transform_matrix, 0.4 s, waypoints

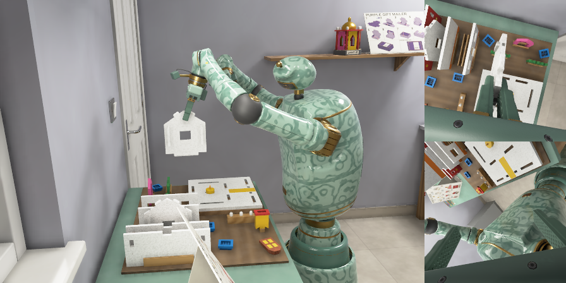R 345 -251 1189, -8 74 -66, -42 -63 -65, 110. L 553 103 1184, 35 3 -94, 1 -100 -3, 7. Base. Camera 549 1465 1479, -6 -96 -28, -100 7 -3
right matrix: 0.904 -0.419 -0.080 0.345 -0.226 -0.630 0.743 -0.251 -0.362 -0.654 -0.664 1.189; gripper: 0.110
left matrix: 0.939 0.006 0.345 0.553 -0.004 -1.000 0.029 0.103 0.345 -0.029 -0.938 1.184; gripper: 0.007
base: 0.000 0.000 0.000

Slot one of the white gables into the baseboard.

right matrix: 0.905 -0.419 -0.079 0.345 -0.227 -0.630 0.743 -0.251 -0.361 -0.654 -0.664 1.189
left matrix: 0.939 0.004 0.344 0.513 -0.005 -1.000 0.025 0.009 0.344 -0.025 -0.938 1.166
